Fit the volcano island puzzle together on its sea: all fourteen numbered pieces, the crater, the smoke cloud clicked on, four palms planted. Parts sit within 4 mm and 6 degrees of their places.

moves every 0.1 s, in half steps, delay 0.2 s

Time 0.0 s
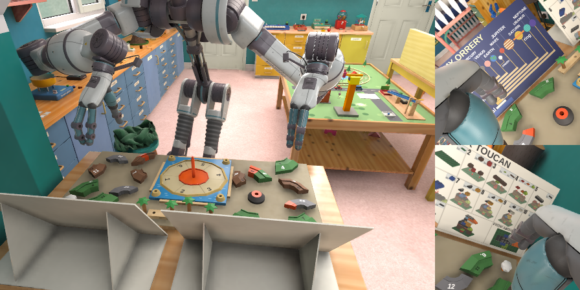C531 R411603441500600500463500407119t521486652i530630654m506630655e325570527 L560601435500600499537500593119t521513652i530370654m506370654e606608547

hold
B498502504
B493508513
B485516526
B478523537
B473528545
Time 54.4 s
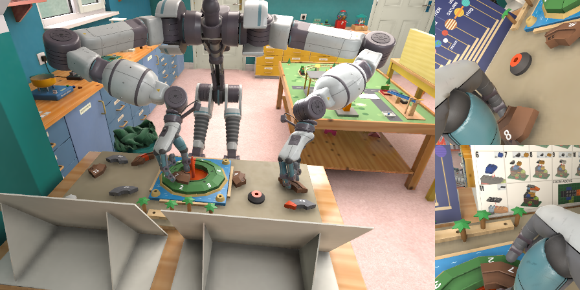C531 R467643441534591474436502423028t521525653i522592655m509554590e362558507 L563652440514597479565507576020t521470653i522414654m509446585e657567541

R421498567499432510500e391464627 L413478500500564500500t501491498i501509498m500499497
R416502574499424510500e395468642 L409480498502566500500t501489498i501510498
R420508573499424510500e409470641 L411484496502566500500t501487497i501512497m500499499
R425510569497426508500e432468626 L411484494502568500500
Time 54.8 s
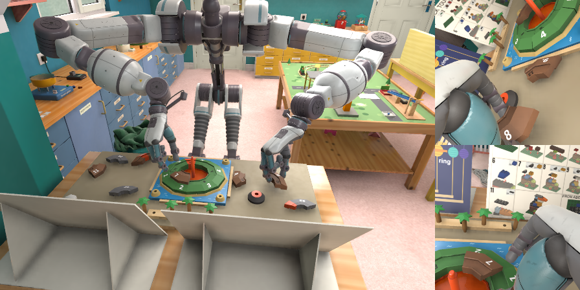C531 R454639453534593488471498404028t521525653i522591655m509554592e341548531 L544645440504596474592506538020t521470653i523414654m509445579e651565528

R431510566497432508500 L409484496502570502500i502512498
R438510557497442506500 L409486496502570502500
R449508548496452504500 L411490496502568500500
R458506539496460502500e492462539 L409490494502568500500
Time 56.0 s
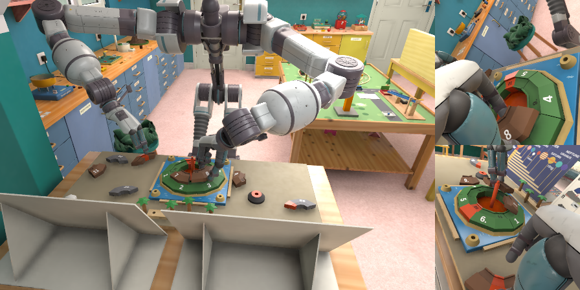C531 R425643480523597508559492420028t521525653i522591655m509554592e326540567 L490642438476597492555507417020t521469653i523414655m509445579e603576482

Lt501494499i500506499m500499499
R500500500 L500498498500500500500t501495499i500505499m500499500
Lm500500501
R500504500
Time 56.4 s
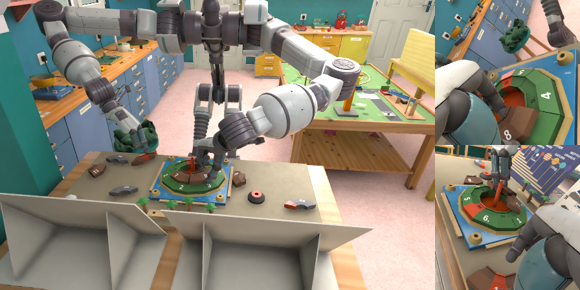C531 R425643480523597508561493421028t521525653i522591655m509554592e326541568 L489643438476597492553506415021t521470653i523414655m509444579e601577481

R500510500 L496502504500502502500m500501501
R498522500e500516496 L495504507
R498538500e498530496 L495506507
R498546500e499532492 L496506504e502506502
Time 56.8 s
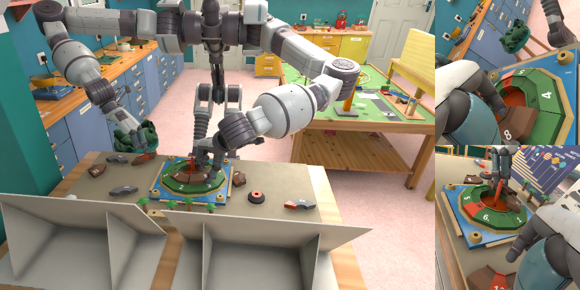C531 R425644481523597508561493421028t521525653i522591655m509554592e326541568 L489643438475597492552507415021t521470653i522414655m509445580e601577481

R498538500e499526494 L498508502e500504502
R500522498t500502500i500497500e500518498 Lt500497500i500503500e498498500
R500514502t500505500i500495500e498514502 Lt500499500i500501500
Ri500495500e498510504 Lt500501500i500499500
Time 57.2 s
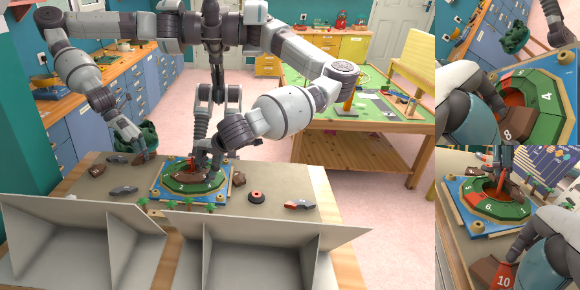C531 R425652480523597509561493421028t521525653i522591655m509554592e326547566 L488645439475597492552507415021t521470653i522414655m509445580e601578481

Rt500504500i501494500
Rt500504500i501494500 Lt500501500i500499500
Rt500501500i500498500 Lt500501500i500499500
Rt500507499i500494499m500500498 Lt500504500i499496500
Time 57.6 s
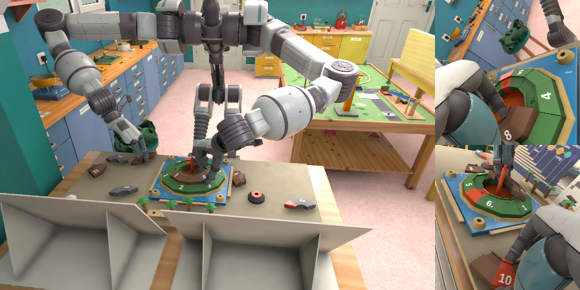C531 R425654481522597509561493421022t521528653i522586655m509554592e325549567 L488645440475597493552507415023t521472653i522412655m509445580e601579481

Rt501512497i501490497m500499496
Rt501513497i502488497 Lm500501506
Rt501515497i502487497m500500496 Lt500502500m500500507
Rt501514497m500500496 L500498500i500499500m500500508
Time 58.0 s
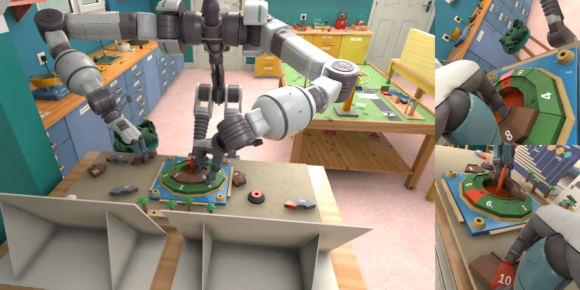C531 R425654481523597509561493421020t522529653i523584655m509554590e325549567 L488645439475597492552507415028t521475653i522409655m509445580e601579481

R502494500m500500496 L500492500m500500507
R504486498m500500496e497512512 L502484500
R519474494500506500500t500510499i501491498m500500496e497522510 L508470499500492500500m500500503
R537468490500514500500t500506499i501494499m500500496e500522498 L522458498500480498500t501501500i500499500
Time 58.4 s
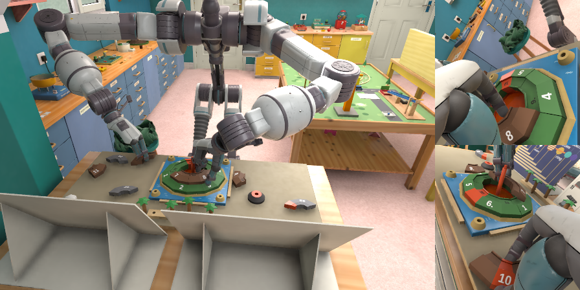C531 R425654481523597509561493421019t522529653i523584655m509553585e325549567 L488644439475597492552507415030t521477653i522407655m509446590e601579481

R557468484500522500500m500501498e504530483 L558458494503454494500t501505500i500496500e574468536
R570470478500528500500t501508499i501492499m500502499e510532465 L589460488505430491500t500507500i500494500e605458561
R580472475498530500500t501510498i501491498m500502499 L601464485507418493500t500505500e611456574
R587476472498532500500t501511498i501490498 L599472487509420495500e601462577
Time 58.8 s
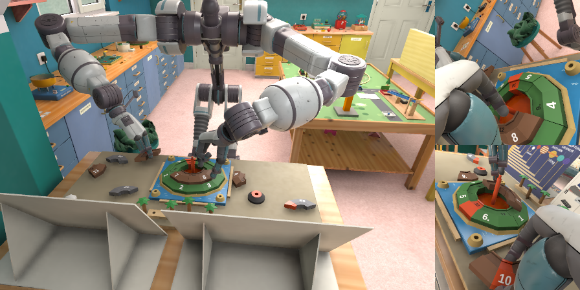C531 R432648478523597507553493415020t521529653i523584655m509554580e325554566 L494637439479597489566506425032t522478653i522406655m509446592e609574485

R595476467498536498500t501512498i502488497m500501499 L599474483509418495500t500501500e591460578
R605478464500542498500t501513497i502487497 L606474480511412495500
R609484466500542500500t501514497m500500499 L615474481512406497500
R601496471498538502500e579542375 L619474481512406499500
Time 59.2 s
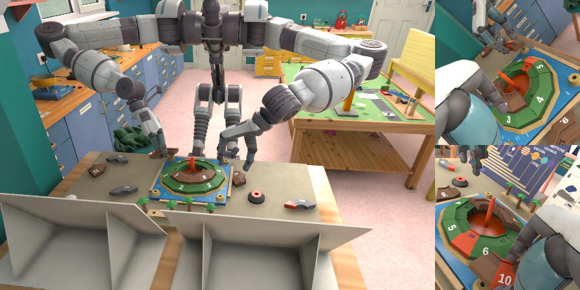C531 R450642472525597501531493405020t522529653i523584655m509556579e331560550 L516630435493599486597504476039t521483653i522401655m509446592e631564501

R582508477498530502500e575532395 L613476481512410501500
R551518484498520500500 L601478485510418503500
R521524494500510500500 L583482487508432503500
R506514497t501513497 L557486490506452501500
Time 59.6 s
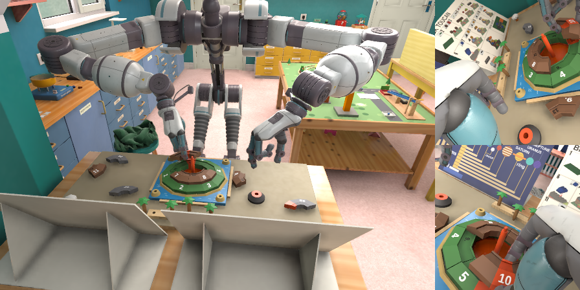C531 R471640465524597494504493400020t522529653i523584655m509556579e346569526 L541625431501600494590502543040t521483653i522401655m509446592e647557519

Rt501509498i501492498 L534490494504470502500
R500502500t501506499i501494499 L516496496502486500500
Rm500500501
hold
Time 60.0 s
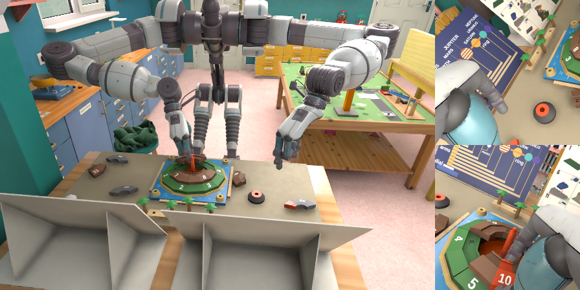C531 R474643464524597493500493400020t522529653i523584655m509556579e350572522 L554621429499600500567501574040t521483653i522401655m509446592e652556529

Rm500500502
R498500498
R499502494498500502500
R499506492
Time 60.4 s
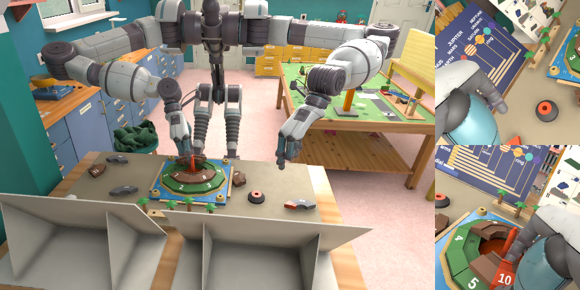C531 R474644464524597493500493400021t522529653i523585655m509556580e350572522 L555622429500600500566500575040t521483653i522401655m509446592e652556529

R499508492
R499506494
R502504498 L500500500
R502504500t500504499i500496499
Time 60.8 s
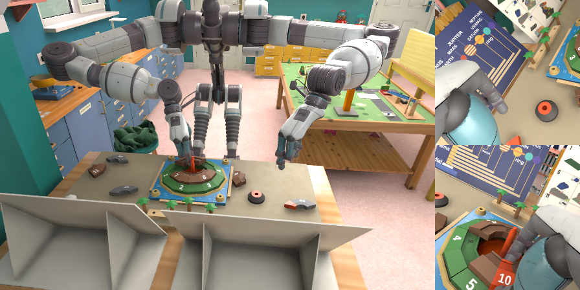C531 R474645462523597492500492400021t522529653i523585655m509556581e350573521 L555622429500600500566500575040t521483653i522401655m509446592e652556529

R500502500t500501500i500499500
R500498500t500499500i500501500
hold
Rt500499500i500501500
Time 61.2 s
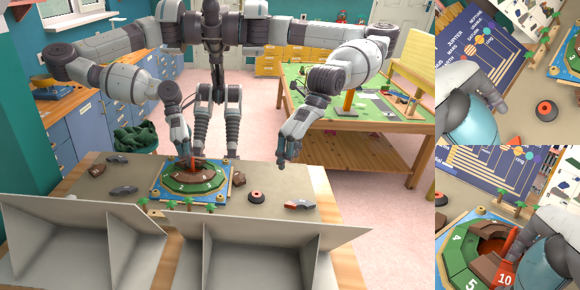C531 R474645462523597492500492400022t522528653i523585655m509556581e351573521 L555622429500600500566500575040t521483653i522401655m509446592e652556529

Rt500499500i500501500
Rt500496500i499504500
Rt500495500i499506500m500499505
Rt500497500m500499508
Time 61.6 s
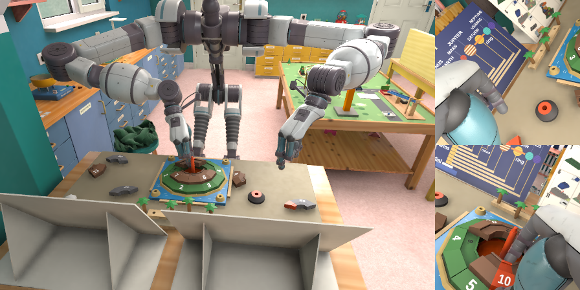C531 R474645462523597492500492400024t522527653i523587655m509556581e351573521 L555622429500600500566500575040t521483653i522401655m509446592e652556529

Rm500499509
R500498500t500501500m500500506
R500492500m499500504
R496482500
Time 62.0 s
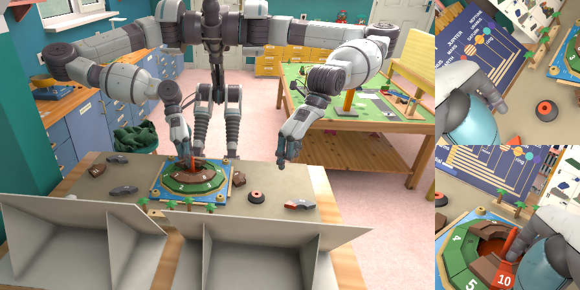C531 R474645462523597492500492400030t521523653i522592655m509554588e351573521 L555622429500600500566500575040t521483653i522401655m509446592e652556529

R484470500500506502500i500500499
R462466500500520504500t500499500m500500501e487476509
R422478503503540506500e478480523
R390492502503556510500e473492531
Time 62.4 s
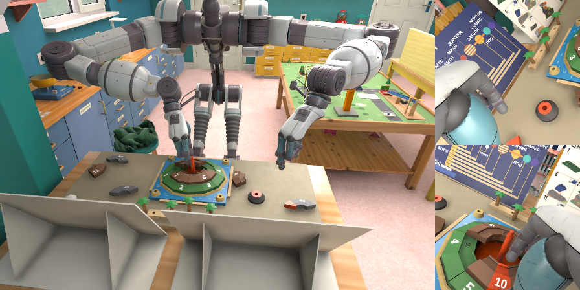C531 R472641462523597492498492400029t521524653i522592655m508554592e350571522 L555622429500600500566500575040t521483653i522401655m509446592e652556529

R373502502503564510500e475498533
R373506502503564512500e477498529
R373510500505564511500e481500526
R373510498507564511500e485500524
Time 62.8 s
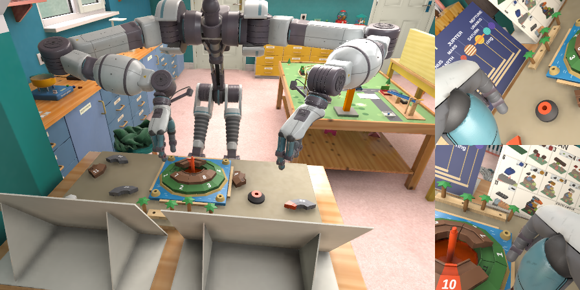C531 R451638462514598487463493407030t521523653i522593654m508554593e344569528 L555621429500600500566500575040t521483653i522401655m509446592e652556529

R373510500509566511500e486500520
R371512498509566509500e488500519
R371512498511564509500e486502522
R375510498511562507500e488500519 Le498492502
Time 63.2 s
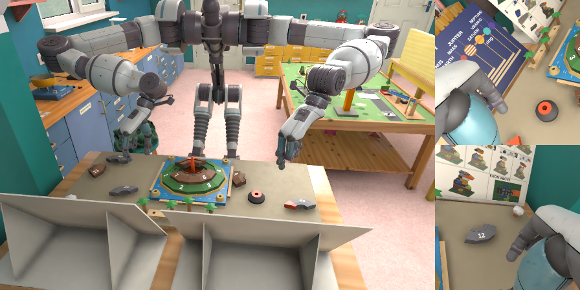C531 R424640462502599487425493434030t521523653i522593654m508554593e340569535 L555622429500600500566500575040t521483653i522401655m509446592e652556529

R389510498509556505500e492500517
R407508498509546505500e493500513
R433506497506534503500
R462506498504520504500
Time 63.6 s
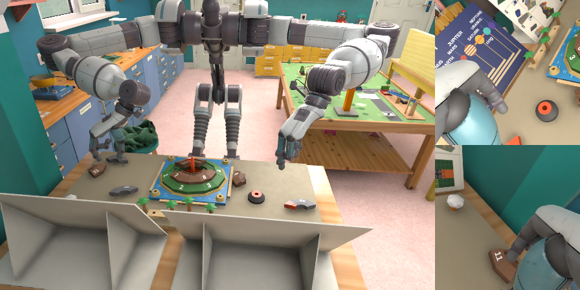C531 R395643463495600496403494476030t521523653i522593654m508554593e336568541 L555621429500600500566500575040t521483653i522401655m509446592e652555529

R484502500502510502500
hold
R500500500500500502500
hold
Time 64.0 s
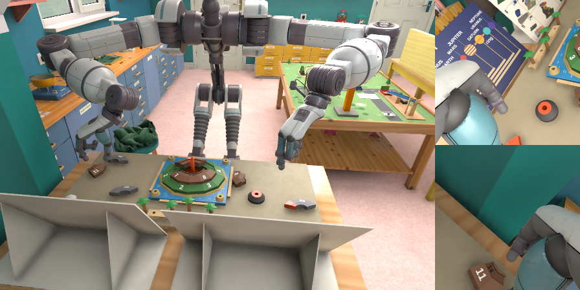C531 R387643463493600499401493489030t521523653i522593654m508554593e336569541 L555622429500600500566500575040t521483653i522401655m509446592e652555529

hold
R500510500500498500500
R500520500
R500534500500498500500
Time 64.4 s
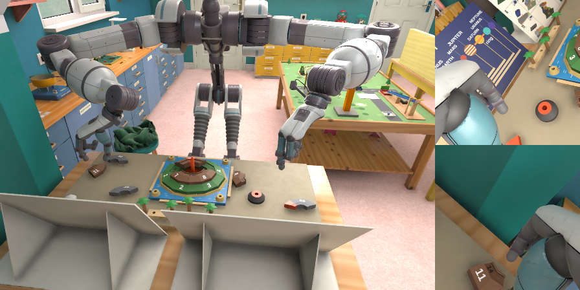C531 R387643463493600499401493489030t521523653i522593654m508554593e336569541 L555622429500600500566500575040t521483653i522401655m509446592e652555529

R500544500500496500500
R500540500e502510498
R500528502t500502500e502504498
R500512500t500505500i500496500
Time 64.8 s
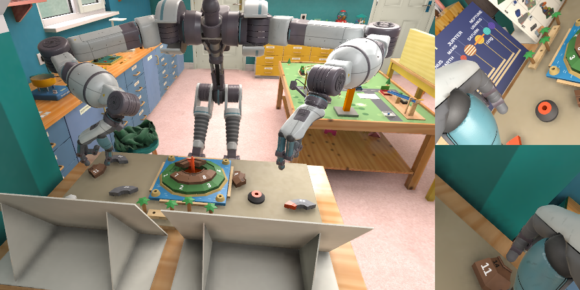C531 R387650463493600499401493487030t521523653i522593654m508554593e337572541 L555622429500600500566500575040t521483653i522401655m509446592e652555529

Rt500505500
R500502500t500505500
Rt500504500i501496500
Rt500501500i500498500
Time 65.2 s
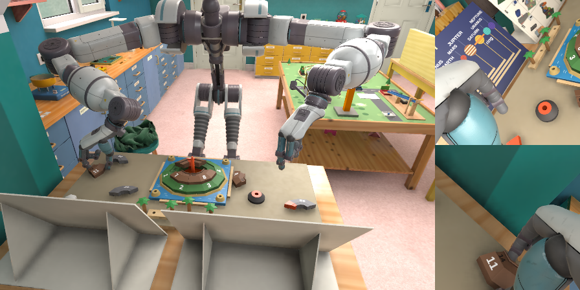C531 R387654463493600499401493487025t522527653i522590654m508554593e337572540 L555622429500600500566500575040t521483653i522401655m509446592e652555529

Rt501506499i501494499m500500497
Rt501511498i501490498m500499496
R498494500t501512497i501489498m500500496
R502486500500496500500t501513497i501488498m500500496
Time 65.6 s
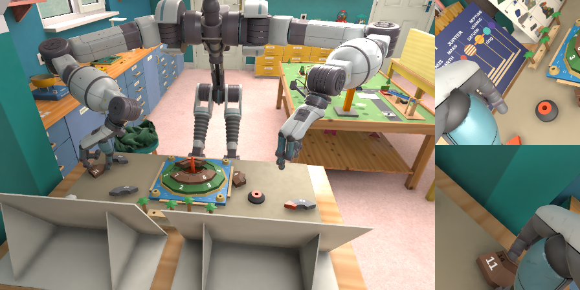C531 R388654463493600499401493487024t521528653i522589654m508554592e337573541 L555622429500600500566500575040t521483653i522401655m509446592e652555529

R522478496500472500500m500500496
R545474493500444500500t501512498m500500496
R563476489498420500500m500500496e483476526
R573480488498404498500e478468537
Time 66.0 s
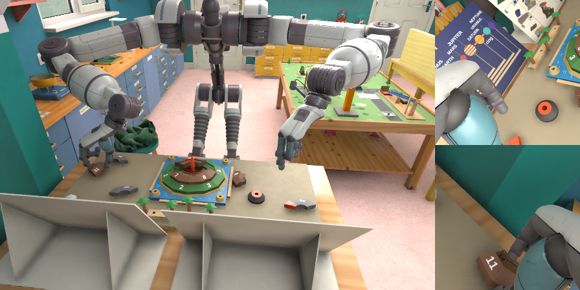C531 R389651462493600499403493478021t521529653i522588654m508554586e336571542 L555622429500600500566500575040t521483653i522401655m509446592e652555529

R579484485500398498500m500500496e475472543
R579486485500398498500e477480545
R579488485500398496500e479482545
R579488485498398496500m500501498e482482538
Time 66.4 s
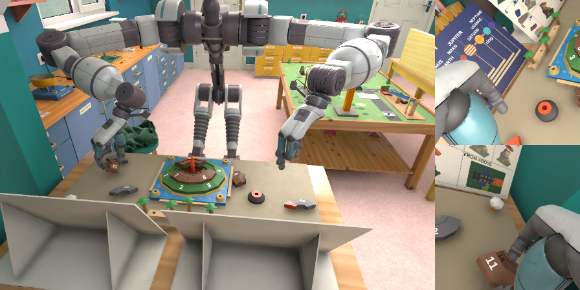C531 R404647459494600495436493423022t521529653i522588654m508554582e333566547 L555622429500600500566500575040t521483653i522401655m509446592e652555529

R575490486498400496500e489478523
R571490486500404496500e496476504
R563492487500414496500e505474487
R557492486500426496500e509468473
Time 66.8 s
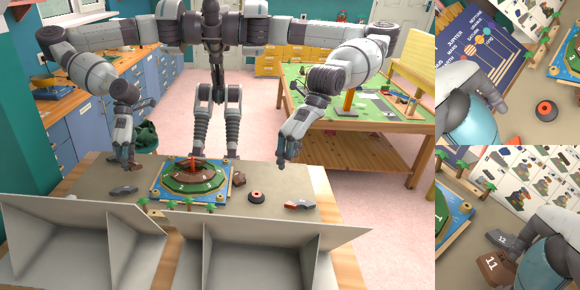C531 R421645456498600493505493400022t521529653i522588654m508555579e330562553 L555622429500600500566500575040t521483653i522401655m509446592e652555529

R551494486500432496500e518464460
R547494489502440496500e519460456
R541492489502446496500e525456451
R539496490502448498500e528472449
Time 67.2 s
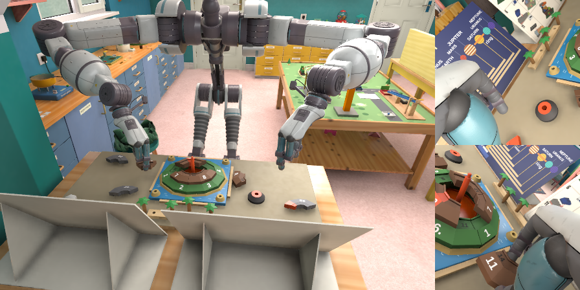C531 R434644454502600494559494419022t521529653i522588654m508555579e332556547 L555622429500600500566500575040t521483653i522401655m509446592e652555529

R539494488500448498500e525502455
R543498489500446498500e524548459
R549500489502438500500e531564450
R553496486502430500500e547552432
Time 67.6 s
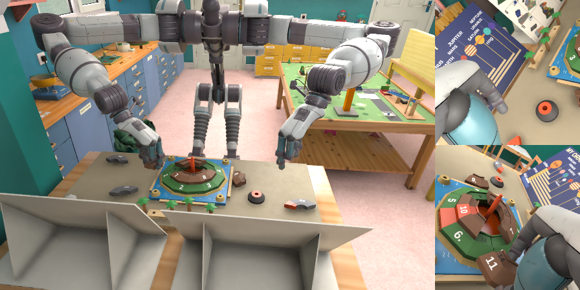C531 R442642452505600495585493448022t521529653i522588654m508555579e338550537 L555621429500600500566500575040t521483653i522401655m509446592e652555529

R559500487500428498500e558540423
R559502487500428498500e567532418
R547506489500440500500
R531510492500460502500
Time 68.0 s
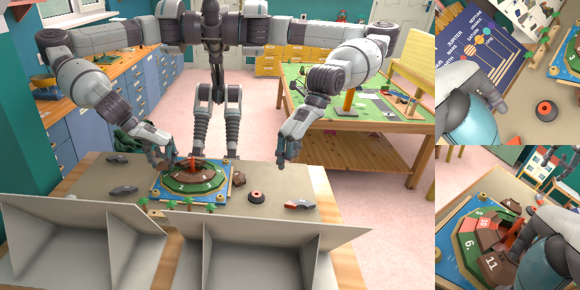C531 R453642449507600498600493494022t521529653i522588654m508555579e347562524 L555622429500600500566500575040t521483653i522401655m509446592e652555529

R516508496500478502500
hold
hold
hold
